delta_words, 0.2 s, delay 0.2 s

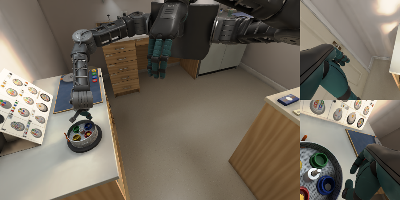R -357 587 537, 12 97 20, -83 -1 56, 7, tips 18 31 107, 18 63 108, 6 43 74, -10 40 66. L 23 199 378, 0 100 0, 42 0 91, 96, tips 15 12 123, 21 -106 124, 4 -106 125, -13 -107 122. Base. Camera 1537, -3 67 75, 100 4 0

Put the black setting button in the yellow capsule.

R left 13 down 4 away 75 ccw 17 tipright 1 close 1t500500500i500500500m500500500r500500500 L away 1 B500500500
